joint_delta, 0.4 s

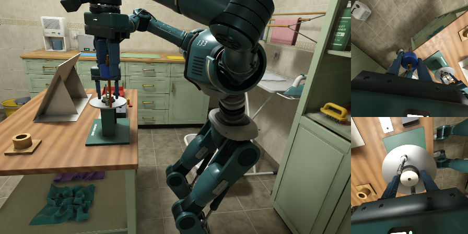R joints 113 15 -117 88 -65 72 -28, 475 -43 168, -1 -1 -100, -100 -2 1, 58. L joints 136 58 -112 97 115 -104 76, 421 318 356, 1 0 -100, 62 -79 0, 39. Torso joints 380. Base. Camera 353 859 469, -17 -90 -40, -99 16 6

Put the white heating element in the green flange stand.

R553533540483539576463496 L500499500499500500500461 B500500500
